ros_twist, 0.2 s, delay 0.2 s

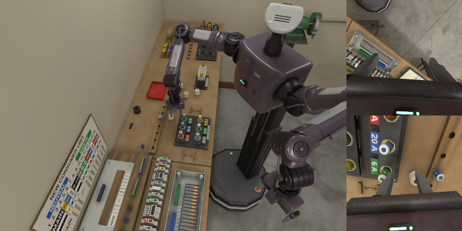R 401 -280 106, 0 0 -100, 94 -35 0, 47. L 403 481 471, 0 0 -100, 0 100 0, 110. Base. Camera 771 594 1249, -24 -59 -77, -90 43 -5

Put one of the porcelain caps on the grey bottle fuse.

right_twist: {linear: {x: 0.018, y: -0.084, z: -0.059}, angular: {x: -0.01, y: -0.04, z: 0.39}}
right_gripper: {position: 0.047}
left_twist: {linear: {x: 0.000, y: 0.000, z: 0.000}, angular: {x: 0.00, y: 0.00, z: 0.00}}
left_gripper: {position: 0.110}
cmd_vel: {linear: {x: 0.000, y: 0.000}, angular: {z: 0.00}}
